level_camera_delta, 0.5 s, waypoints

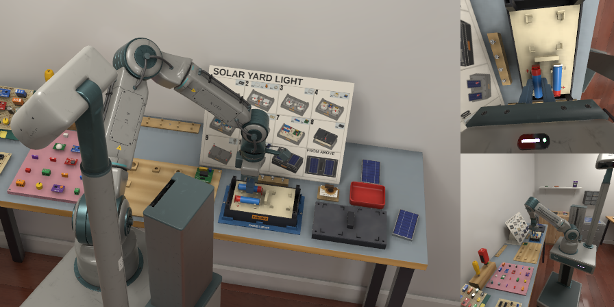R 97 1395 1350, -1 100 0, -16 0 -99, 17. Base. Camera 1453, 2 69 73, 100 -3 0

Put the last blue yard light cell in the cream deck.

R500507500500501500494 B500500500
